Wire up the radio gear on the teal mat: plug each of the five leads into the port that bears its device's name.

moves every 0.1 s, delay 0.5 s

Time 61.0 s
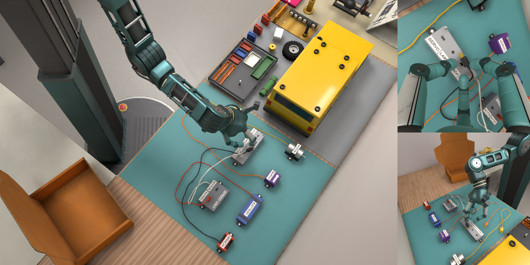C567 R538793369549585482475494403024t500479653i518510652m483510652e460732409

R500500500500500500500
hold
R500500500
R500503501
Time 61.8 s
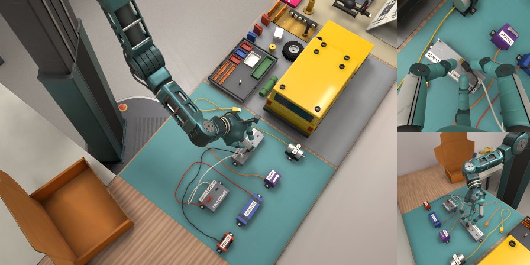C567 R540795368555583490461515409024t500479653i518510652m483510652e460731406

R503508495
hold
R501501499
hold
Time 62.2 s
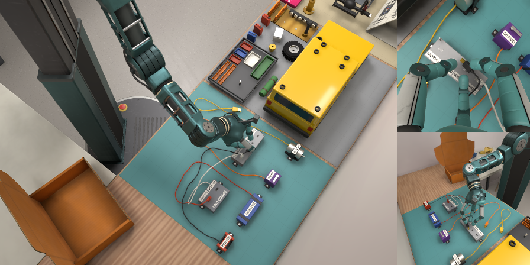C567 R540798368556582490462514409024t500479653i518510652m483510652e461730405

hold
hold
R500501500t500505500i496498500m504498500
R500502499
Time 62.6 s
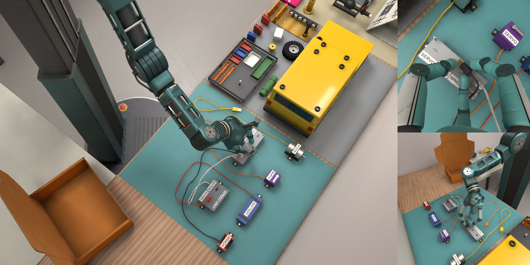C567 R541801367556582490462514409024t500479653i518510652m483510652e463728402

R501503499t500505500i496498500m505497500
R501502499t500505500i496498500m505497500
R500502500t500505500i496497500m505497500
Rt500505500i500500499m500500499
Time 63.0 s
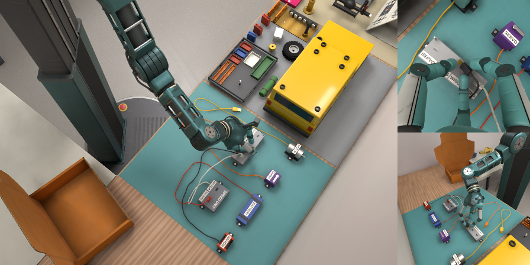C567 R541800367556582490462514408024t500479653i518510652m483510652e463728402

Rt500505500i500500499
Rt500505500
R500500500t500505500
Rt500502499i496498498m503498499
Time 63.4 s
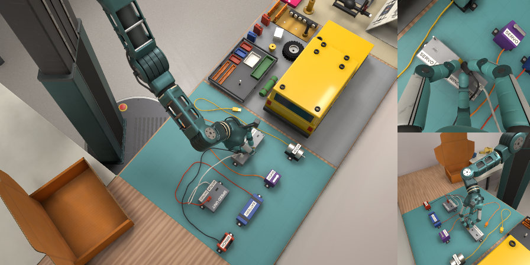C567 R541801367556582490462514408013t500486653i514508653m487507653e463728401

Rt500503497i492495496m507496497
Rt500503497
hold
Rt500501500i494497498m505497498
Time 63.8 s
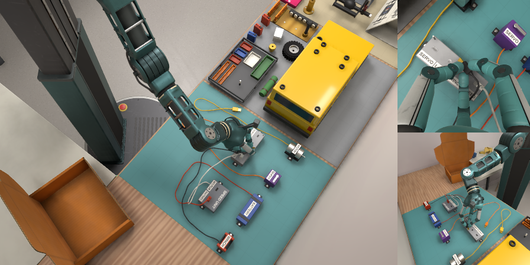C567 R541802367556582490462514408010t500492653i515509653m487507652e463728401

R500498500i494496497m506497497
R500495500t500501499
R500493500t500501499
R500492500
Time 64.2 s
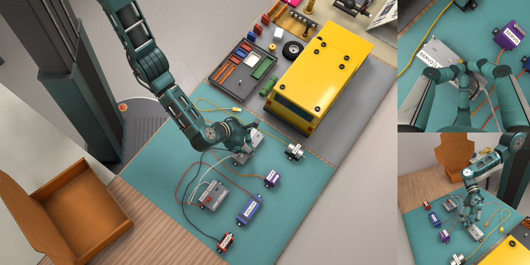C567 R541802367556582490462514408006t500495650i514508652m488507652e463728402

R500494500t500499501i495497498m504497498
Ri496498498m503498498
hold
hold
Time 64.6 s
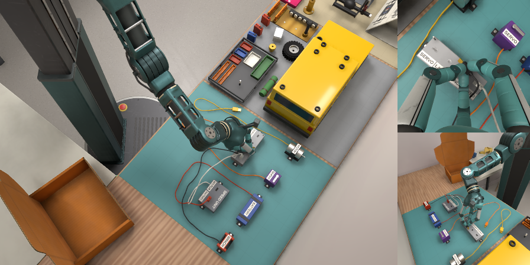C567 R541800366556582490462514409006t500496650i514508652m488507652e463728402

R500499501495495501500t500501499i495497497m505497497
R500498501489491503500i494497497
R500496502484486505500
R500496502481484507500t500501499i493496497m507496497
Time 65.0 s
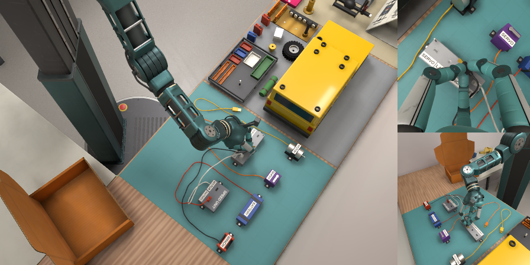C567 R541799366556582490462514408007t500495651i514508652m488507652e462729403

R500495501480482507500t500502499i491495496m508495496
R499495502479482507500t500503499m509495496
R499496502479482507500
R498496503479482507500t500502499i491495495
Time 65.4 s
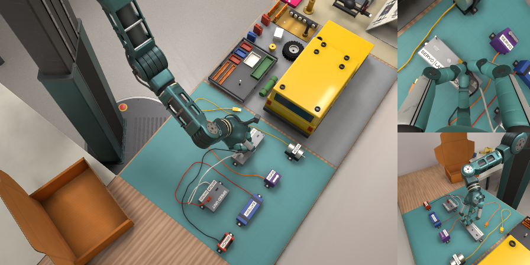C567 R541798367554583485473501404006t500496650i514508652m488507651e462729405

R498496502479482507500m509495495
R497497503479482507500t500502498
R496499503479482507500
R496500502480482507500
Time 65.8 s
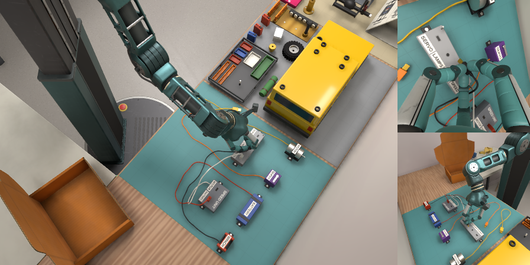C567 R540796367551582474499471404005t500497650i513508652m488507652e463731409

R496502501480482508500t500502499
R496502501479482507500
R496504502479482507500
R498504501481484506500
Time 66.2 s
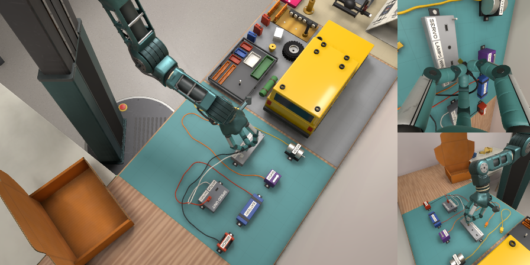C567 R539795368552577464526445420004t500497649i513508652m488507652e461733414

R499505500486488505500
R499505499491492503500
R499504499
hold
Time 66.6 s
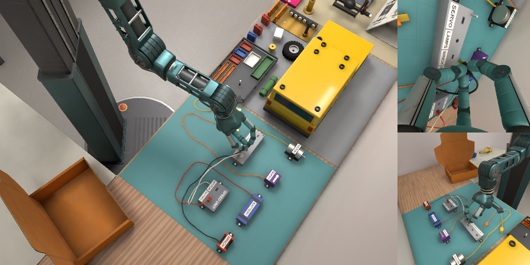C567 R538795368555571456549430449004t500497649i513508652m488507652e459734419

R500500500500500500500
hold
hold
R500502501
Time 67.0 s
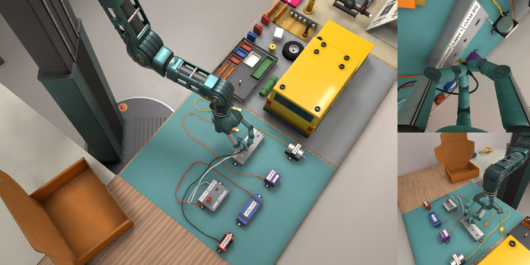C567 R537797368557567453558426466004t500497649i513508652m488507652e458735421

R500505501501500500500
R500506500
R500505500
R500504500
R500504500
R500504500
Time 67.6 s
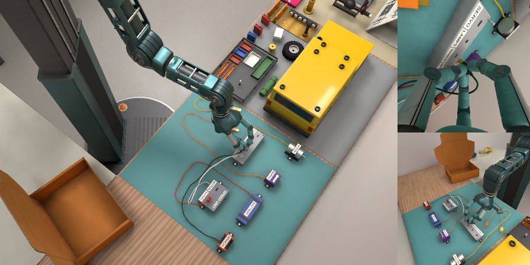C567 R537798368557567453558426466004t500497649i513508652m488507652e458735421

R500504500
Rt500502499i490494495m510494495
Rt500503499i489493494m511493494
Rt500504498i487493493m513493493
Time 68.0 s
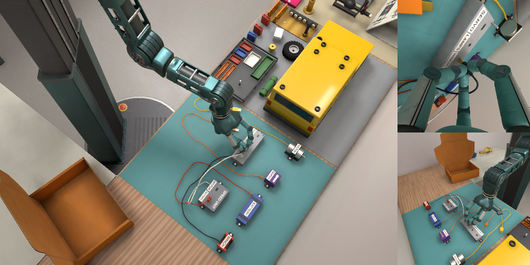C567 R537800368557567453558426466004t500497649i513508652m488507652e458735421

Rt500504498i487492493
Rt500502499i489493494m511494494
Rt500503498i487493493m512493493
Rm513492493
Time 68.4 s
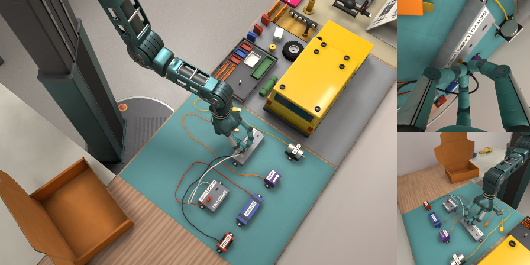C567 R537800368558567453558426466004t500498649i513507652m488507652e458735421

R500502500t500508495i481489488m519489488
R501504500t500511493i477487485m522487485
R501506500
R501508499m522487485
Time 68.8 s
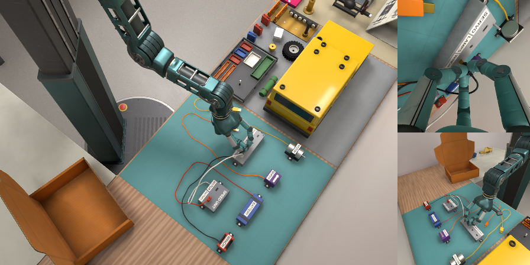C567 R537801368558567453558426466003t500499649i513507652m488507652e458735421

R501509499
R502510499
R502511499
R502512499
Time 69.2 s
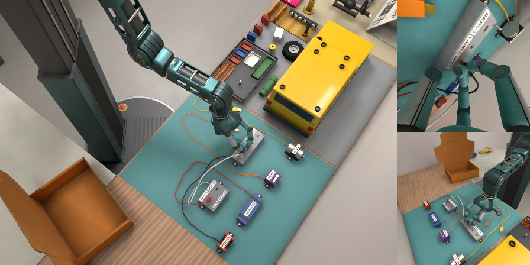C567 R537801368558567453558426466002t500500648i513507651m489506651e459735420

R502514499
R502515499
R502515499
R502515499
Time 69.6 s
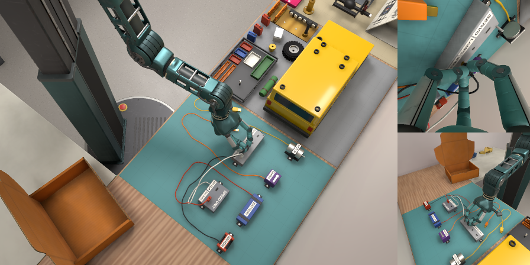C567 R537802368558566453558426466002t500501647i513507651m489506651e459734420

R502512499
hold
hold
R501508500
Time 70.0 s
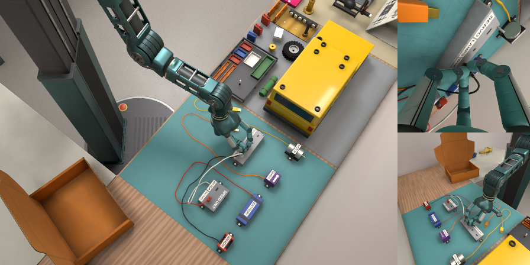C567 R537804368558566453557425466003t500502647i513507651m489506651e460734420

R500504501
R500501501
R500499501
R500498501
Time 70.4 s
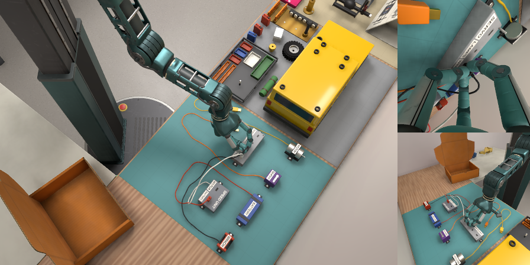C567 R537804368558566453557425466003t500502647i513507651m489506651e460734420

R500498501
hold
hold
R500500501t500505496i480488487m520488487
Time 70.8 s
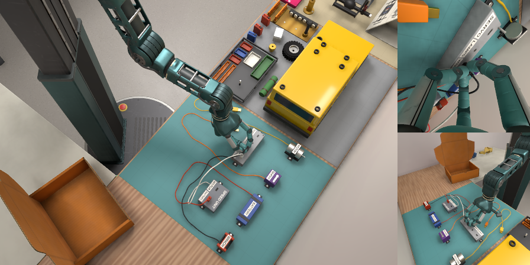C567 R537803368557567453558426466002t500501647i513507651m489506651e459735420

R500501501t500494501i490494494m509495494
R500500501t500480504i503502499m496502499
R499498502t500478505i507504501m491505501
R497495503t500482504i508505501m491505501
R493493505t500485504m492505501
R486492510499499498500t500487504i502501501m494504501
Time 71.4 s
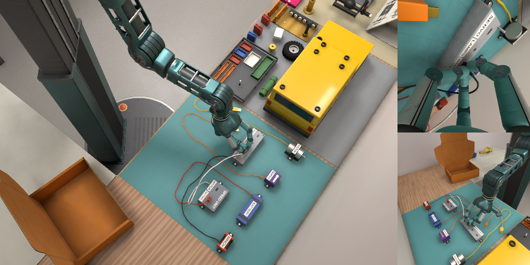C567 R537803368557567453558427466002t500500647i513507652m489507652e459734420

R479489516498499494500t500490503
R471482523500502489500t500493502m499501501
R468475526503505484500t500502500m502499500
R473476522511511478500t500505499
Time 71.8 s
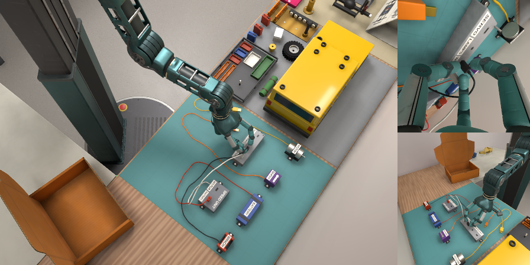C567 R537801369558567454558426466026t500481651i520512652m480511652e457735421

R482481516519517475500
R489487509524520474500
R493490507526520475500m501499500
R495493506526520476500
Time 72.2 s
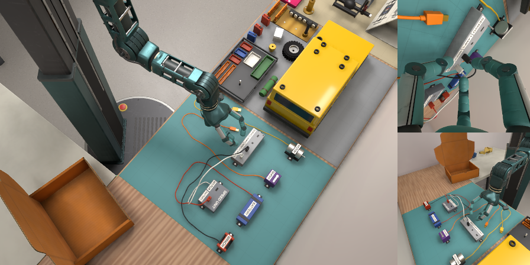C567 R527794377565559453547420464035t500472654i520512653m477513653e440738431

R496494505527520478500
R496498505528520479500
R497499504528520479500
R499501503529520480500
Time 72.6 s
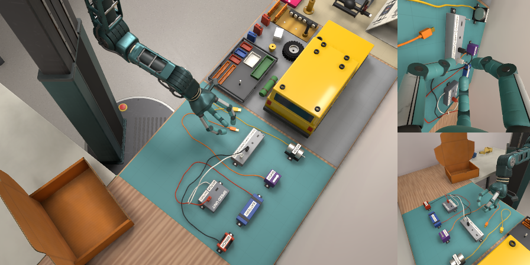C567 R521787382572550451506426433030t500476653i520512653m479512653e429738439

R500502502530520481500
R501504502531520482500
R501506503531519483500
R502507502532519484500
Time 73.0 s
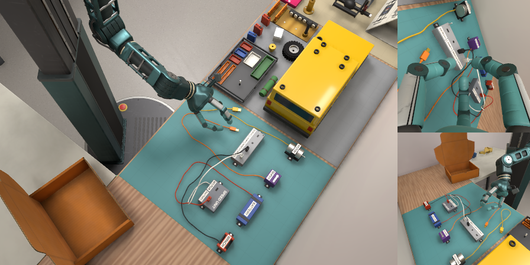C567 R519786384572548450466461414030t500476653i520512653m480512653e426737443

R502508501532519484500
R503510501533518485500
R503512501533518486500
R504513500534517487500
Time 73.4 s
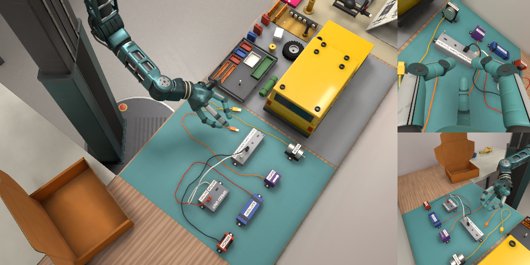C567 R520787385570552451438510422030t500476653i520512653m480512653e426737445

R504514500534517488500
R505515500534517489500
R506517502532516491500
R507516502525512494500
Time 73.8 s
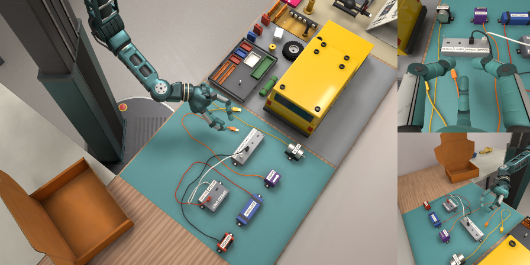C567 R521792385570559459428554455030t500476653i520512653m480512653e426737443

R506514502517507497500
R504509501509503499500
hold
hold
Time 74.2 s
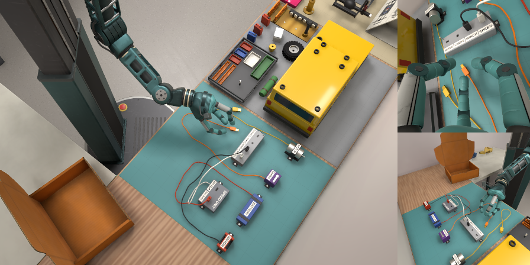C567 R523798386571565472433574504030t500476653i520512653m480512653e429738440

hold
R503502502
R507504504499499500500
R509508505
